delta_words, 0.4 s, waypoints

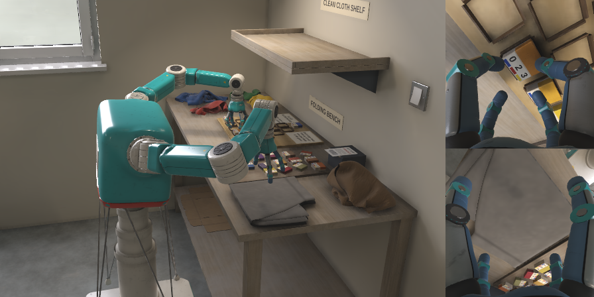R 141 667 1435, 0 100 1, -27 -1 96, 126, tips 0 -73 123, 72 0 123, 0 72 123, -72 0 123. L 74 759 2156, 1 100 0, 88 -1 47, 51, tips 0 32 122, 32 0 122, 0 -32 122, -32 0 122. Base. Camera 1623, 0 38 93, 100 -1 0

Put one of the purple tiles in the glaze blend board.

R right 0 L left 128 up 18 near 81 ccw 4 open 5t500502501i502500500m500497501r498500501
